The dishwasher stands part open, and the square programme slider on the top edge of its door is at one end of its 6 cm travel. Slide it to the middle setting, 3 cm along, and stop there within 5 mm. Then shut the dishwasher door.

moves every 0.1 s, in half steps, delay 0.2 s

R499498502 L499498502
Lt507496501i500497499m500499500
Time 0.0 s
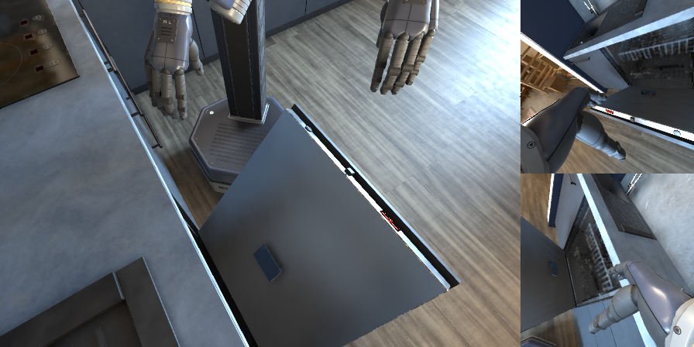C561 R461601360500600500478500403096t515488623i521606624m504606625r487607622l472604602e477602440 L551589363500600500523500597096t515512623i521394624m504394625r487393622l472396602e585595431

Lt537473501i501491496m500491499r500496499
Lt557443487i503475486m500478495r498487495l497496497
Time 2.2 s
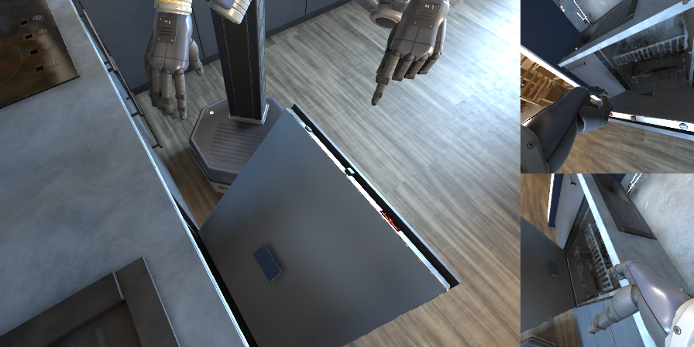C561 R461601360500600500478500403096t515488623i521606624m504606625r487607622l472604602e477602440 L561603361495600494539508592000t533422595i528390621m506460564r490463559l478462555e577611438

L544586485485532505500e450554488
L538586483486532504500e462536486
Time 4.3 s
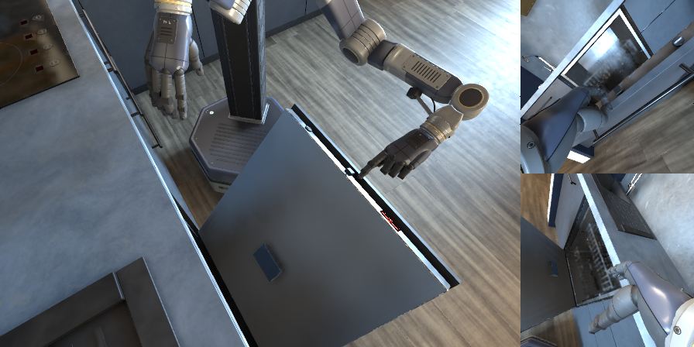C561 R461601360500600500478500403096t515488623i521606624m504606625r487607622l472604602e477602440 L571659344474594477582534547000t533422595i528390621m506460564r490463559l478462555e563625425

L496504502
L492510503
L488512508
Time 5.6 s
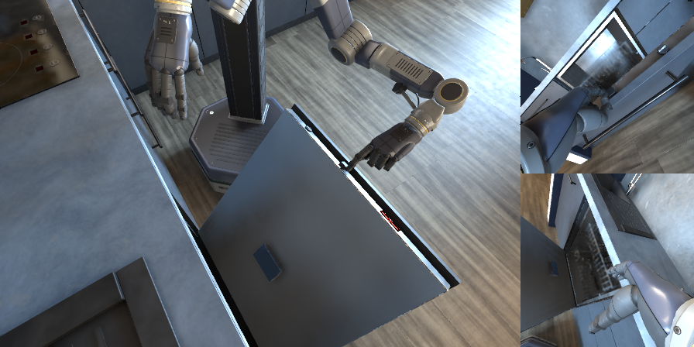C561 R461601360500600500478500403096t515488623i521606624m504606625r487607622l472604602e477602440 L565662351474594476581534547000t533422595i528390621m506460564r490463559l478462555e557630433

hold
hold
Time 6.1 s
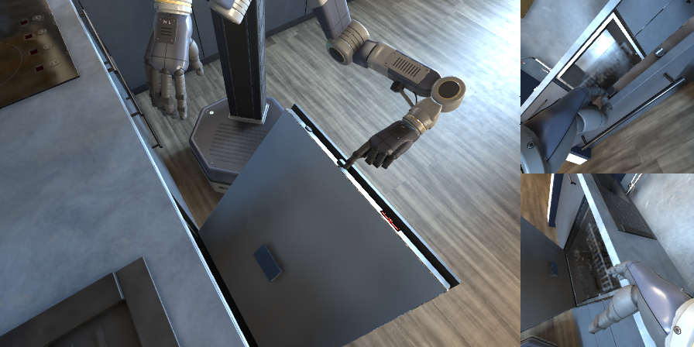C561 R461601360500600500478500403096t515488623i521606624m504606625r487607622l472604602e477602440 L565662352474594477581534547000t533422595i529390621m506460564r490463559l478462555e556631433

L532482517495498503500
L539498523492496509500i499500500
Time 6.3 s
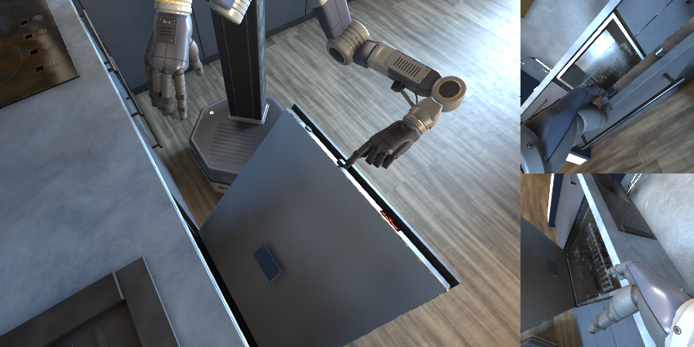C561 R461601360500600500478500403096t515488623i521606624m504606625r487607622l472604602e477602440 L566660353474594477582534547000t533422595i530390621m506460564r490463559l478462555e557630433

L540520521490496512500
L537538516490494512500
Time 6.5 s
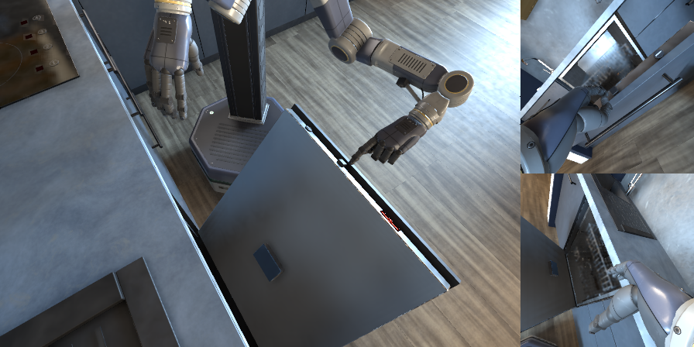C561 R461601360500600500478500403096t515488623i521606624m504606625r487607622l472604602e477602440 L570659355472593474580537547000t533422595i530390621m506460564r490463559l478462555e558629434

L525550508490494512500
L513556500490494512500
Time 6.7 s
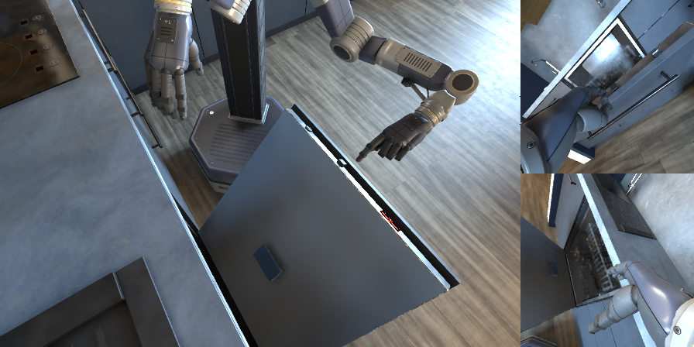C561 R461601360500600500478500403096t515488623i521606624m504606625r487607622l472604602e477602440 L574662357468590470577543547000t533422595i529390621m506460564r490463559l478462555e559628434

L498556490490494512500
L486550483488494511500
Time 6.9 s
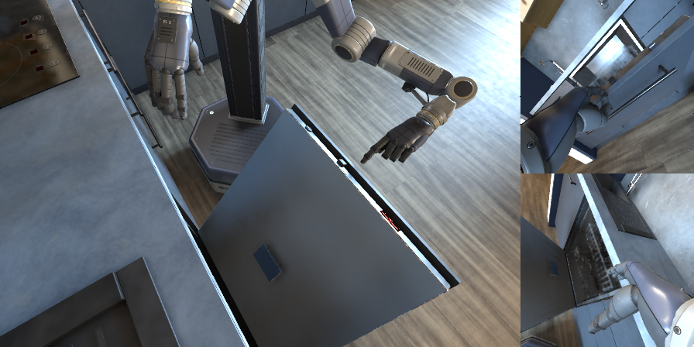C561 R461601360500600500478500403096t515488623i521606624m504606625r487607622l472604602e477602440 L576668357464587466574549547000t533422595i529390621m506460564r490463559l478462555e560628432

L471528478488494511500
L461502474491494511500
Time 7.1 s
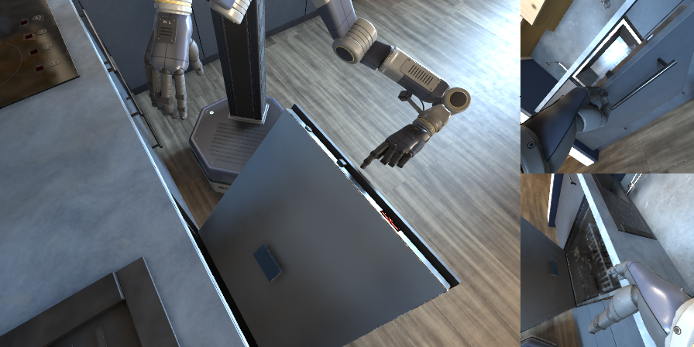C561 R461601360500600500478500403096t515488623i521606624m504606625r487607622l472604602e477602440 L576674355461584461570554546000t533422595i529390621m506460564r490463559l478462555e559628429

L458480475495496506500e479516509
L457464476497500503500
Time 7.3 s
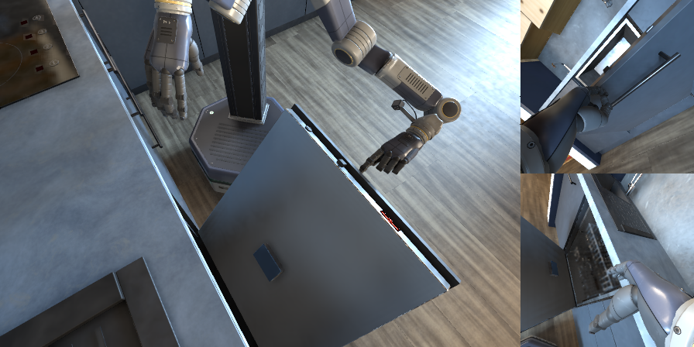C561 R461601360500600500478500403096t515488623i521606624m504606625r487607622l472604602e477602440 L572676352458580457567559545000t533422595i529390621m506460564r490463559l478462555e557630428

L445452469497502503500i500496499
L432444460497504503500i501492497
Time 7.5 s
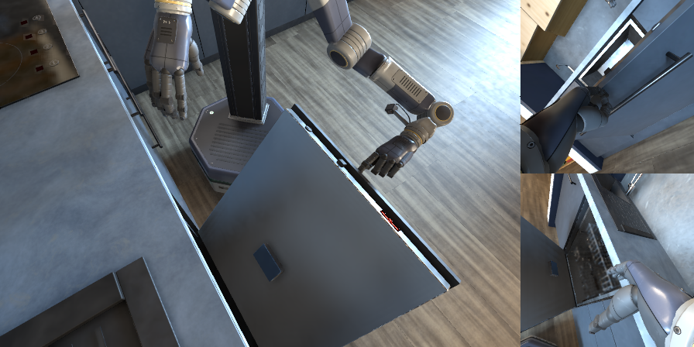C561 R461601360500600500478500403096t515488623i521606624m504606625r487607622l472604602e477602440 L568674350457579455565561545000t533422595i528396624m506460564r490463559l478462555e555631430

L424440453497504503500i501491497
R499500502 L418440451i501490496
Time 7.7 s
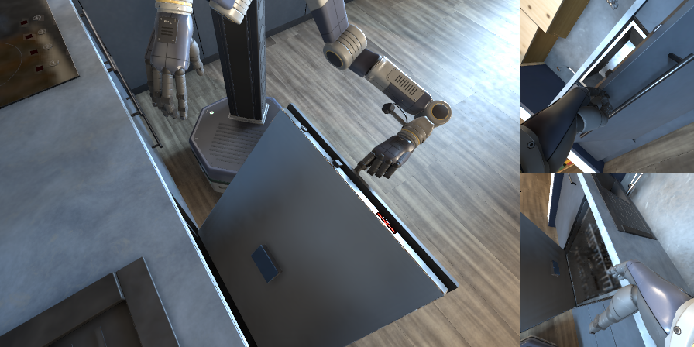C561 R462601360500600500478500403096t515488623i521606624m504606625r487607622l472604602e477602440 L562669346456578455565562544000t533422595i528397624m506460564r490463559l478462555e551633430

L417442449499502504500i501492497
L417446449498504506500i501492497
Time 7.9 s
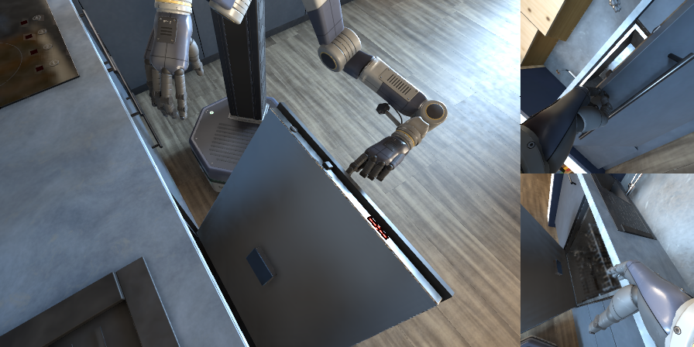C561 R461601360500600500477500403096t515488623i521606624m504606625r487607622l472604602e477602440 L554662340455577455565563543000t533422595i528395623m506460564r490463559l478462555e548635430

L417448449i501491496e492502485
R497498503 L414452450497502503500i501490496e496500483
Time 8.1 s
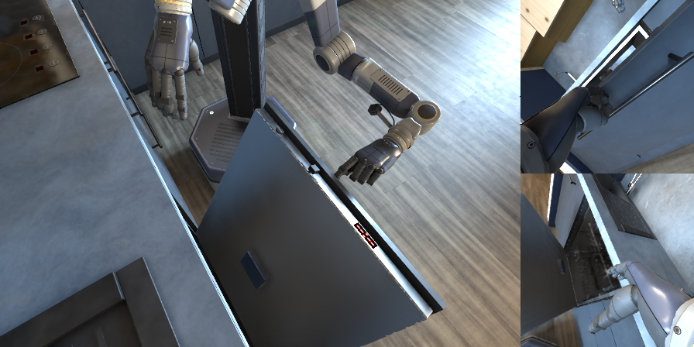C561 R461601360500600500477500403096t515488623i521606624m504606625r487607622l472604602e477602440 L545657334453576456564564542000t533422595i528394623m506460564r490463559l478462555e546636428

R497498503 L413456448496504505500i501490496
L413460448
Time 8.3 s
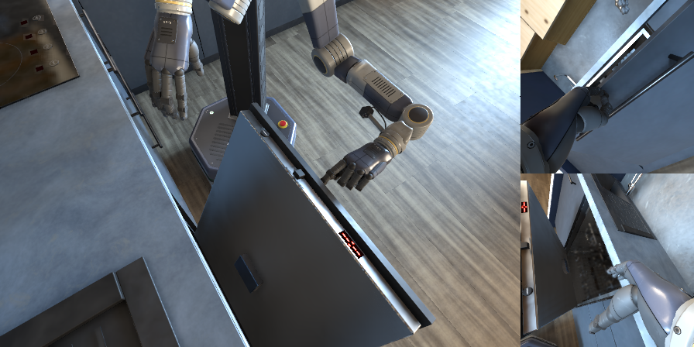C561 R462601360500600500478500403096t515488623i521606624m504606625r487607622l472604602e477602440 L536651329452576456564565541000t533422595i528393622m506460564r490463559l478462555e546636426

L413464448496502505500i501493497
L412466445496502505500
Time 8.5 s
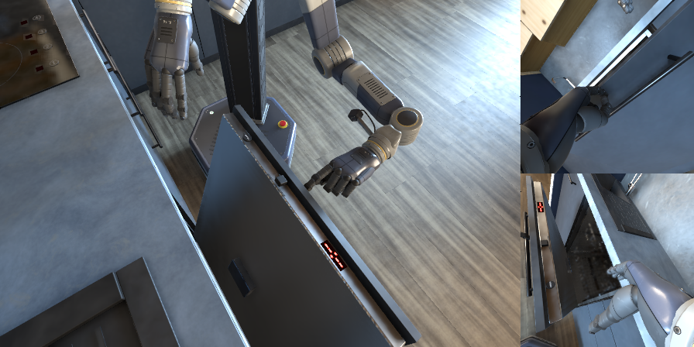C561 R461601360500600500478500403096t515488623i521606624m504606625r487607622l472604602e477602440 L526647323450575456564566539000t533422595i528389621m506460564r490463559l478462555e545635423

L412470445497502503500
L412476445496502502500i501496499
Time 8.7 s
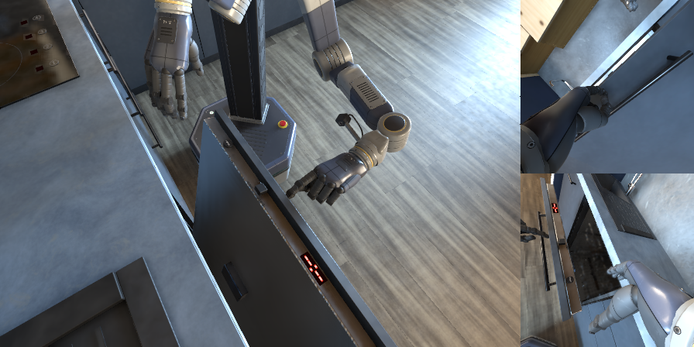C561 R461601360500600500477500403096t515488623i521606624m504606625r487607622l472604602e477602440 L516643316448574456563567538000t533422595i529388620m506460564r490463559l478462555e545634418

L414480447495502503500i501497499e498484451
L417484449497502503500i501499499
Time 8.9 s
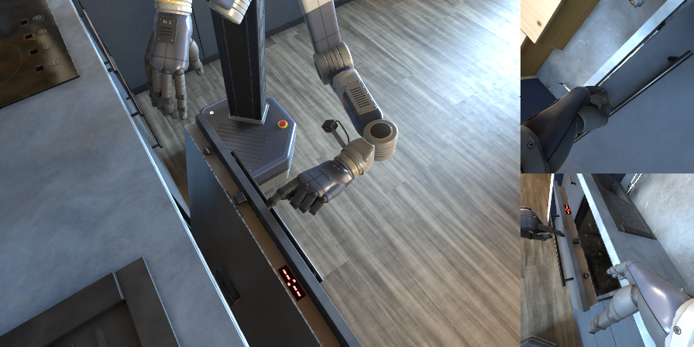C561 R461601360500600500477500403096t515488623i521606624m504606625r487607622l472604602e477602440 L506640310447573456563568537000t533422595i529386620m506460564r490463559l478462555e544633413

L427488456497502503500i500499499
L438492462i500503501
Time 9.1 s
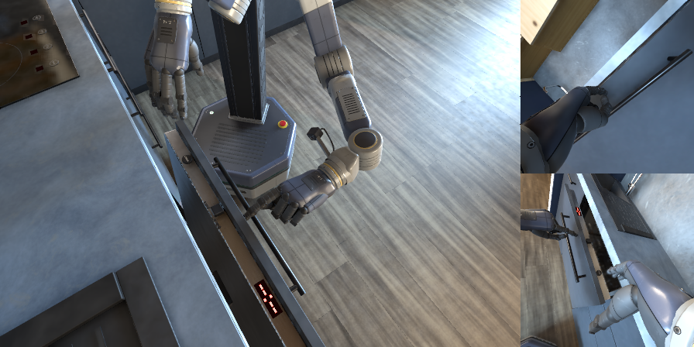C561 R461601360500600500477500403096t515488623i521606624m504606625r487607622l472604602e477602440 L497638304446572456563569535000t533422595i530384619m506460564r490463559l478462555e544631407

L450494470i499505502
L458496475497500500500i499505502
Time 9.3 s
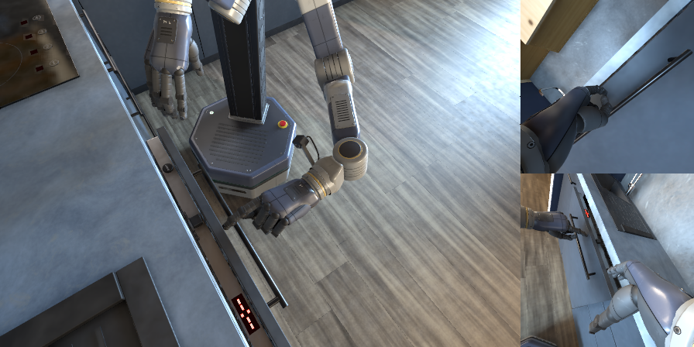C561 R461601360500600500477500403096t515488623i521606624m504606625r487607622l472604602e477602440 L489637299444571456562570534000t533422595i530384619m506460564r490463559l478462555e542629402

L463498479
L469498481499500502500
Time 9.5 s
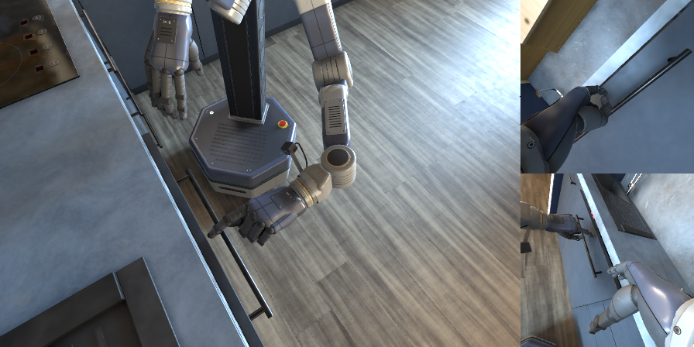C561 R461601360500600500477500403096t515488623i521606624m504606625r487607622l472604602e477602440 L484637296444571456562570534000t533422595i529388620m506460564r490463559l478462555e541628399

L476498488
L484498494499500502500
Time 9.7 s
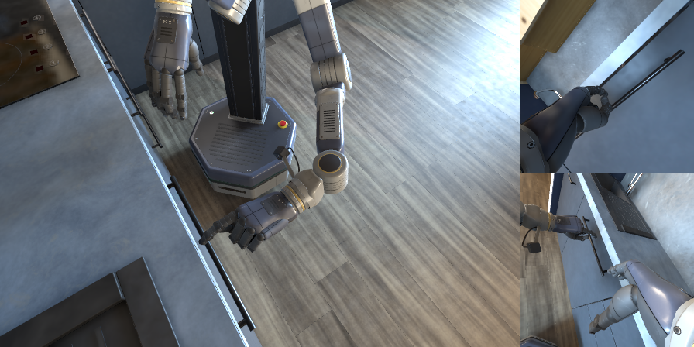C561 R461601360500600500478500403096t515488623i521606624m504606625r487607622l472604602e477602440 L480637293444570456562571533000t533422595i529389621m506460564r490463559l478462555e539627396

L494496498
L497496500
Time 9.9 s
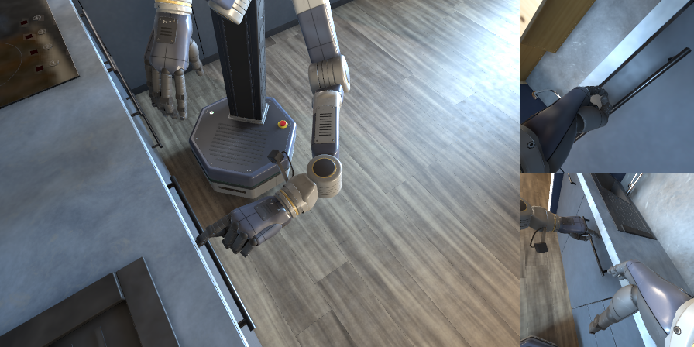C561 R461601360500600500478500403096t515488623i521606624m504606625r487607622l472604602e477602440 L477637292443570456562571533000t533422595i529390621m506460564r490463559l478462555e538627395

hold
hold
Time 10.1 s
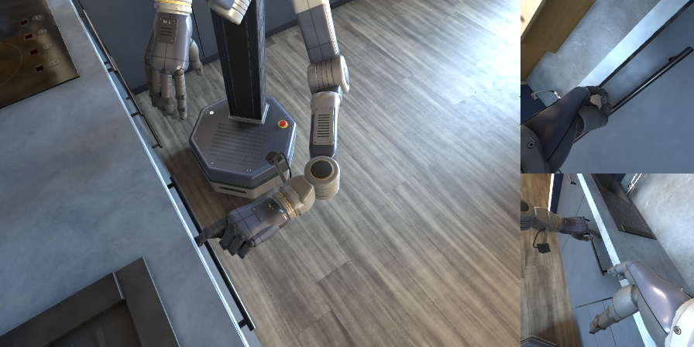C561 R461601360500600500478500403096t515488623i521606624m504606625r487607622l472604602e477602440 L477637291443569456562571533000t533422595i529390621m506460564r490463559l478462555e538626395

L512498510
L527496521
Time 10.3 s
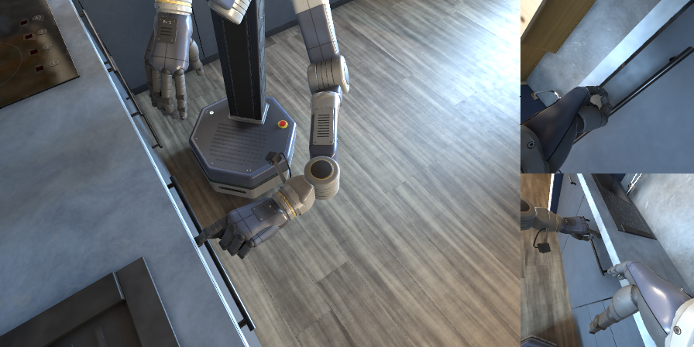C561 R461601360500600500478500403096t515488623i521606624m504606625r487607622l472604602e477602440 L477637291443569456562571533000t533422595i529390621m506460564r490463559l478462555e538627395

L548494533e525510529
L566492546
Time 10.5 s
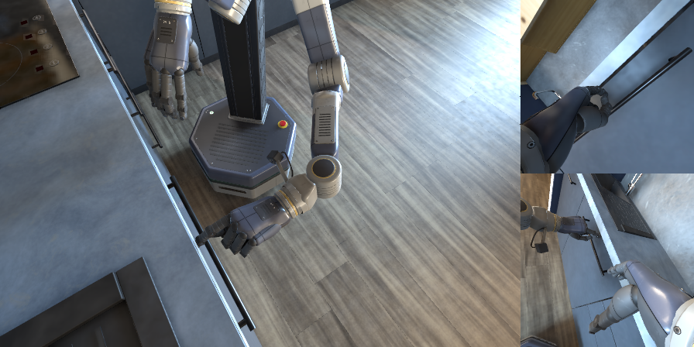C561 R461601360500600500478500403096t515488623i521606624m504606625r487607622l472604602e477602440 L480636293443569456562571533000t533422595i529390621m506460564r490463559l478462555e539628397

L575486551
L570484550500502500500
